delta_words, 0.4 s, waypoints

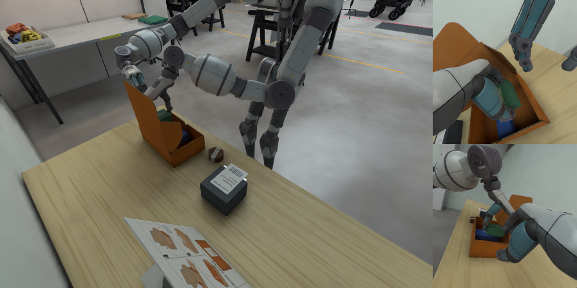R -336 491 882, 38 82 -43, 25 -54 -80, 56, tips 21 20 153, 30 96 154, 6 97 155. L -259 526 774, 5 99 -10, 74 3 67, 74, tips 22 -11 154, 30 -105 155, 6 -105 154. Base. Camera 643, -1 67 74, 100 2 0

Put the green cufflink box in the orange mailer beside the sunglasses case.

R down 1 open 1t500500500i500500500m500501500 L down 28 tipaway 0 close 15t500487499i500508499m500505499 B500500500
